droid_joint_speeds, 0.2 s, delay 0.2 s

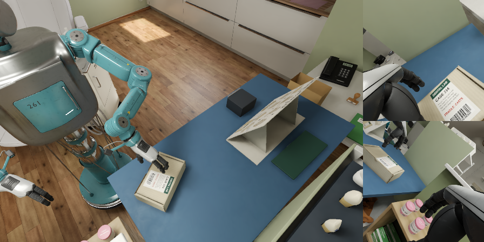R joints 57 64 -69 131 35 -52 48, 438 -180 182, 20 11 -97, 86 46 22, 58, tips 15 10 124, 21 83 126, 5 83 125. L joints 65 29 -66 89 27 -89 76, 583 195 154, 3 2 -100, -90 -44 -3, 89, tips 15 5 124, 21 -99 125, 4 -99 125. Torso joints 421. Base. Camera 980 73 898, -51 37 -77, 64 77 -6

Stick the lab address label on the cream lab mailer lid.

[0.00, 0.00, 0.00, 0.01, 0.00, -0.01, 0.00, 0.40, 0.000, 0.000, 0.000, 0.000, 0.000, 0.000, 0.000, 0.000, 0.000, 0.05, 0.30, 0.21, 0.68, 0.20, -0.47, 0.08, 0.08, 0.000, 0.000, 0.000, 0.000, 0.000, 0.000, 0.000, 0.000, 0.000, 0.000, 0.000, 0.000, 0.00]
